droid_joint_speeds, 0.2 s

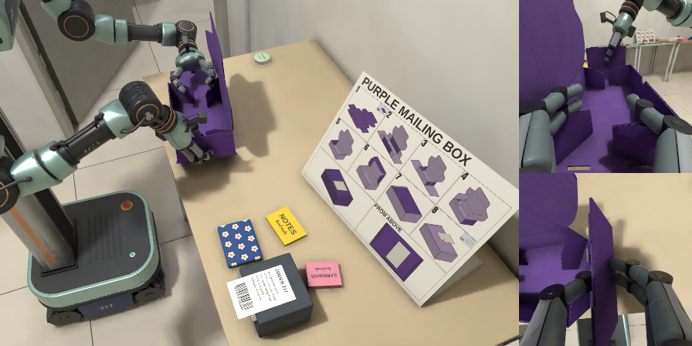R joints -12 26 123 28 -77 113, 455 -277 883, 49 16 -86, -9 -97 -23, 10, tips 0 -12 143, 12 14 145, -12 17 146. L joints 18 -3 59 80 -91 -19, 481 -24 882, -7 -99 -11, -99 8 -11, 59, tips 0 37 145, 12 -39 146, -12 -40 146. Torso joints 752. Base. Camera 383 -1003 1623, 18 62 -76, 96 -29 -1

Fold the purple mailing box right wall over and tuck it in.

[-0.09, 0.63, -0.24, 1.02, 0.62, 0.22, 0.54, 0.000, -0.100, 0.007, 0.000, 0.092, 0.002, 0.000, 0.123, -0.004, 0.00, 0.00, 0.00, 0.00, 0.00, 0.00, 0.51, 0.000, 0.000, 0.000, 0.000, 0.000, 0.000, 0.000, 0.000, 0.000, 0.000, 0.000, 0.000, 0.00]
